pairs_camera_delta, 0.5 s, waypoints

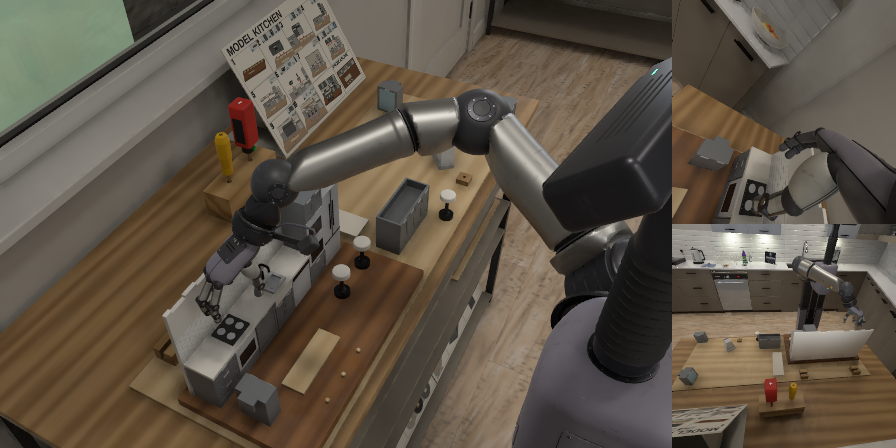R -150 118 981, 4 72 69, -82 42 -39, 60, tips 12 3 105, 20 76 106, 5 76 105, -9 34 56. Base. Camera 993, -4 -72 -69

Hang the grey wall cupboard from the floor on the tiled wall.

position x=+15 y=+120 z=+20 rotation rx=-1.1 ry=-18.9 rz=-18.0 thumb thumb_x=+0 thumb_y=+0 thumb_z=+0 index index_x=+0 index_y=+0 index_z=+0 middle middle_x=+0 middle_y=+0 middle_z=+0 ring ring_x=+0 ring_y=+0 ring_z=+0
